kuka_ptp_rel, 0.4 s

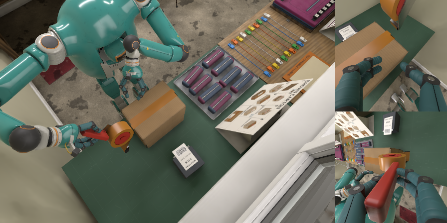R joints 87 91 -52 92 130 -85 114, 475 -297 372, 9 56 -82, 10 -83 -55, 18, tips 0 -17 145, 12 19 147, -12 18 147. L joints 69 19 -42 133 42 -107 136, 370 -74 245, 44 -46 -77, -73 -68 -1, 40, tips 0 29 145, 12 -28 146, -12 -28 147. Torso joints 459. Base. Camera 817 -211 1096, -30 23 -93, 64 77 -2

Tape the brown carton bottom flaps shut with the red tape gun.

R: PTP_REL {A1 6.68, A2 2.98, A3 3.71, A4 0.69, A5 1.18, A6 -3.90, A7 3.25}
R: GRIP(3.3)
R: SET_index({index_x 0.0, index_y -0.6, index_z -1.2})
L: PTP_REL {A1 9.01, A2 -2.20, A3 4.09, A4 1.94, A5 3.37, A6 -7.31, A7 3.07}
L: GRIP(40.4)
SET_torso({t1 -28.0})
